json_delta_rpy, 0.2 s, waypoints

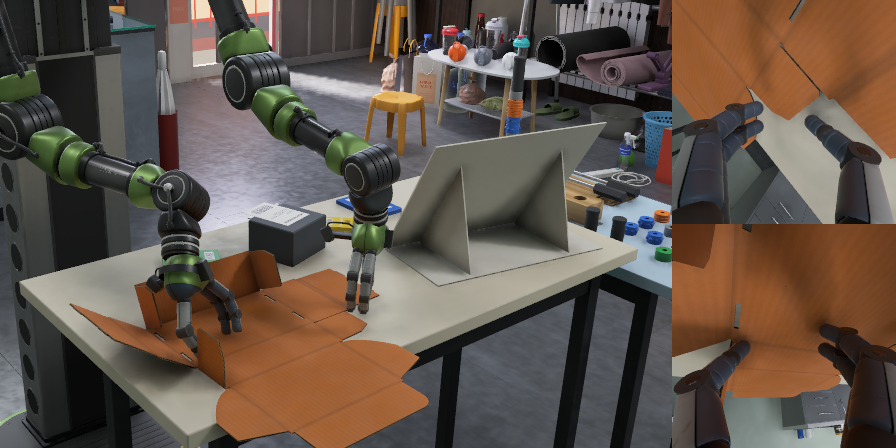R 594 -64 822, 35 24 -91, -47 88 5, 76, tips 0 -47 146, 12 46 147, -12 46 147. L 657 190 835, 29 -37 -88, -55 69 -47, 45, tips 0 32 146, 12 -31 146, -12 -30 146. Base. Camera 1690 -741 1555, -71 60 -38, 63 77 3

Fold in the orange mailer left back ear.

{"right": {"position": {"x": -1.0, "y": -0.2, "z": -10.1}, "rotation": {"roll": -0.3, "pitch": 0.3, "yaw": -0.1}, "grip": 0.62, "thumb": {"thumb_x": 0.0, "thumb_y": -1.3, "thumb_z": -0.3}, "index": {"index_x": 0.0, "index_y": 1.0, "index_z": 1.1}, "middle": {"middle_x": 0.0, "middle_y": 0.3, "middle_z": 0.0}}, "left": {"position": {"x": 0.9, "y": -0.2, "z": -8.6}, "rotation": {"roll": 0.1, "pitch": -0.2, "yaw": 0.1}, "thumb": {"thumb_x": 0.0, "thumb_y": -0.2, "thumb_z": 0.0}, "index": {"index_x": 0.0, "index_y": -0.3, "index_z": 0.1}, "middle": {"middle_x": 0.0, "middle_y": -0.3, "middle_z": 0.1}}, "base": {"forward": 0.0, "left": 0.1, "turn_left": 0.0}}
